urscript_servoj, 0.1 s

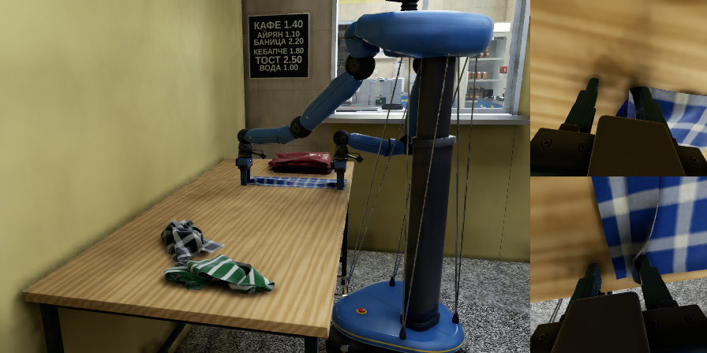R joints -57 3 101 0 -104 17, 282 96 818, 0 0 -100, 64 -76 0, 50. L joints 18 40 45 0 -83 22, 630 396 819, 2 1 -100, 64 -76 1, 50. Torso joints 699. Base. Camera -1078 1521 1359, 78 -57 -25, -59 -81 -2
servoj([-0.9962, 0.0486, 1.7619, 0.0017, -1.8134, 0.2960]) # right
rq_move(120) # right
servoj([0.3151, 0.6956, 0.7839, -0.0032, -1.4567, 0.3851]) # left
rq_move(120) # left
set_torso([0.699])
set_base([0.000, 0.000, 0.0000])

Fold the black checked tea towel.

servoj([-1.0013, 0.0499, 1.7612, -0.0004, -1.8145, 0.3006]) # right
servoj([0.3182, 0.6909, 0.7933, -0.0012, -1.4605, 0.3817]) # left
set_base([-0.003, 0.003, 0.0001])
